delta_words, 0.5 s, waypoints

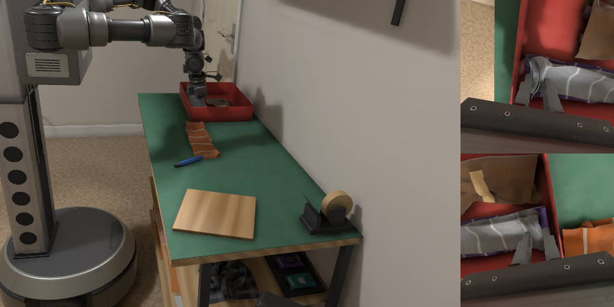R -71 560 1532, 17 98 13, 26 8 -96, 21. L -129 560 1803, 7 99 -7, 24 -9 -97, 21. Base. Camera 608, 4 44 90, 100 -8 0

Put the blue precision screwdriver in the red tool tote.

R up 55 near 1 tipaway 0 L left 1 up 54 away 1 tipaway 0 B500500500
